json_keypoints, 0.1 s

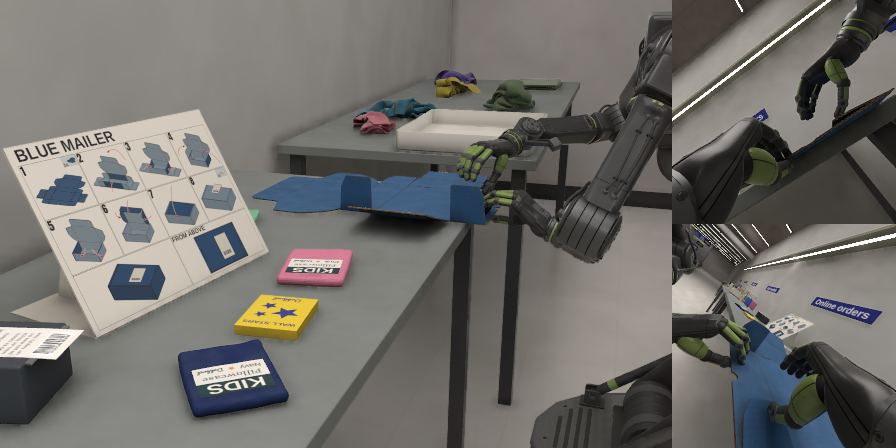R 423 -57 45, 27 56 -78, 34 71 62, 53, tips 15 15 123, 21 83 126, 4 83 125, -12 83 122, -28 86 109. L 382 40 0, 94 -10 -34, -33 4 -94, 0, tips 17 -44 123, 21 -57 123, 5 -57 121, -12 -73 122, -28 -75 109. Base. Camera 113 1606 466, 36 -89 -30, -93 -37 -1
{"right": {"points": [390.3, -123.7, 139.5, 410.2, -82.4, 22.8, 434.9, -30.9, 68.0], "thumb": [14.8, 14.9, 123.5], "index": [21.3, 82.8, 125.6], "middle": [4.2, 82.5, 125.0], "ring": [-12.5, 83.4, 121.9], "little": [-27.7, 85.8, 109.0]}, "left": {"points": [269.6, 52.2, 40.6, 378.6, 40.1, -9.1, 385.2, 39.2, 9.7], "thumb": [16.7, -43.9, 123.2], "index": [21.2, -56.7, 122.9], "middle": [4.8, -57.2, 120.5], "ring": [-12.4, -73.0, 121.8], "little": [-27.7, -75.2, 109.2]}, "base": [0.0, 0.0, 0.000]}

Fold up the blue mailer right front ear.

{"right": {"points": [389.8, -132.2, 156.5, 408.8, -92.7, 38.2, 435.2, -37.3, 86.8], "thumb": [15.8, 8.9, 124.5], "index": [21.3, 82.7, 125.6], "middle": [4.2, 82.2, 125.1], "ring": [-12.5, 83.3, 121.9], "little": [-27.8, 86.5, 109.0]}, "left": {"points": [270.5, 52.8, 46.6, 379.0, 39.6, -4.1, 385.8, 38.7, 14.7], "thumb": [17.8, -69.4, 110.1], "index": [21.1, -46.8, 118.1], "middle": [5.0, -47.0, 115.3], "ring": [-12.4, -72.8, 121.8], "little": [-27.7, -75.1, 109.1]}, "base": [0.2, 0.1, 0.000]}
